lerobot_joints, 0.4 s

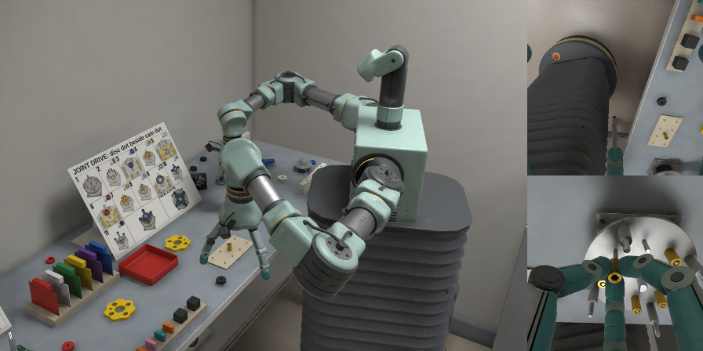R joints 94 41 -98 107 -120 101 -7, 482 -193 113, 0 0 -100, -75 -66 0, 6, tips 0 -11 146, 10 5 146, -10 5 146. L joints 110 78 -82 124 -126 141 15, 330 390 268, 1 0 -100, 94 34 0, 142, tips 0 82 147, 71 -41 147, -71 -41 147. Torso joints 339. Base. Camera 118 1382 1004, 15 -87 -47, -99 -17 1
{"right_j1.pos": 94.0, "right_j2.pos": 40.8, "right_j3.pos": -97.9, "right_j4.pos": 106.6, "right_j5.pos": -120.2, "right_j6.pos": 101.0, "right_j7.pos": -7.3, "right_grip.pos": 4, "right_thumb_x.pos": 0.0, "right_thumb_y.pos": -11.5, "right_thumb_z.pos": 145.9, "right_index_x.pos": 9.9, "right_index_y.pos": 5.1, "right_index_z.pos": 146.1, "right_middle_x.pos": -9.6, "right_middle_y.pos": 5.2, "right_middle_z.pos": 146.2, "left_j1.pos": 110.1, "left_j2.pos": 78.3, "left_j3.pos": -82.3, "left_j4.pos": 124.2, "left_j5.pos": -125.6, "left_j6.pos": 141.2, "left_j7.pos": 14.6, "left_grip.pos": 100, "left_thumb_x.pos": 0.0, "left_thumb_y.pos": 82.0, "left_thumb_z.pos": 146.6, "left_index_x.pos": 71.1, "left_index_y.pos": -41.0, "left_index_z.pos": 146.5, "left_middle_x.pos": -71.1, "left_middle_y.pos": -41.0, "left_middle_z.pos": 146.5, "t1.pos": 338.7, "forward.pos": 0.0, "left.pos": 0.0, "turn_left.pos": 0.0}

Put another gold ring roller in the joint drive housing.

{"right_j1.pos": 92.5, "right_j2.pos": 40.7, "right_j3.pos": -98.2, "right_j4.pos": 106.4, "right_j5.pos": -121.0, "right_j6.pos": 99.9, "right_j7.pos": -6.8, "right_grip.pos": 0, "right_thumb_x.pos": 0.0, "right_thumb_y.pos": -1.5, "right_thumb_z.pos": 141.0, "right_index_x.pos": -2.1, "right_index_y.pos": -2.7, "right_index_z.pos": 138.3, "right_middle_x.pos": 2.4, "right_middle_y.pos": -1.8, "right_middle_z.pos": 139.2, "left_j1.pos": 110.1, "left_j2.pos": 78.2, "left_j3.pos": -82.3, "left_j4.pos": 124.2, "left_j5.pos": -125.6, "left_j6.pos": 141.2, "left_j7.pos": 14.6, "left_grip.pos": 100, "left_thumb_x.pos": 0.0, "left_thumb_y.pos": 82.0, "left_thumb_z.pos": 146.6, "left_index_x.pos": 71.1, "left_index_y.pos": -41.0, "left_index_z.pos": 146.5, "left_middle_x.pos": -71.1, "left_middle_y.pos": -41.1, "left_middle_z.pos": 146.5, "t1.pos": 338.7, "forward.pos": 0.0, "left.pos": 0.0, "turn_left.pos": 0.0}
